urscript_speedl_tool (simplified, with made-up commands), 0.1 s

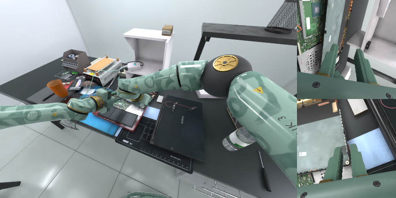R -19 427 376, 28 86 44, 85 -1 -52, 15. L -168 391 387, 47 43 77, 22 -90 37, 30. Camera 503, 0 73 68, 100 0 0

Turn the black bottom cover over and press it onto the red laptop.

right: speedl(in_tool([0.002, -0.003, 0.014, 0.00, 0.00, 0.00]), a=5)
right: rq_move(220)
left: speedl(in_tool([0.000, 0.000, 0.000, 0.00, 0.00, 0.00]), a=5)
left: rq_move(186)
